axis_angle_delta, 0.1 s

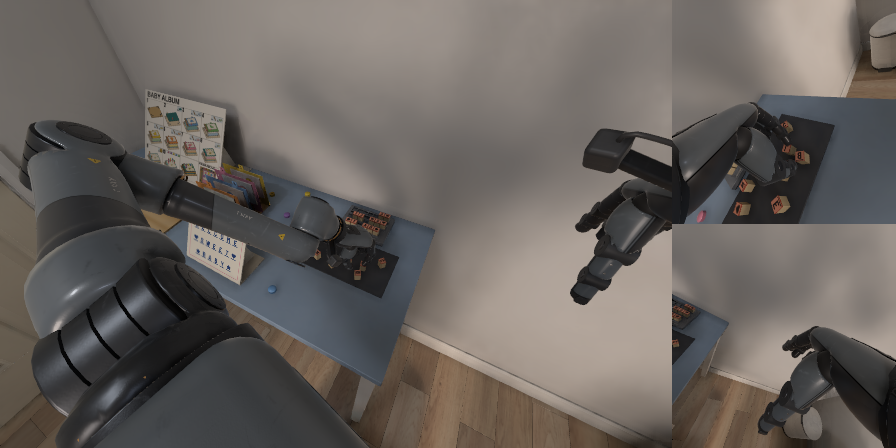R 440 -53 382, 0 0 -100, 100 0 0, 96, tips 17 -13 122, 29 106 123, 6 107 125, -18 107 121. L 450 272 69, -1 0 -100, -92 38 1, 11, tips 17 -27 123, 25 -66 124, 6 -44 74, -13 -40 67. Camera 111 53 621, 53 45 -72, 65 -76 0

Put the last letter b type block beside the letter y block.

right position: 0.0 0.0 0.0
left position: 0.1 0.1 -0.6; rotation: -0.06 -0.03 -1.00 5.2; thumb: 0.0 0.0 0.0; index: 0.0 0.0 0.0; middle: 0.0 0.0 0.0; ring: 0.0 0.0 0.0
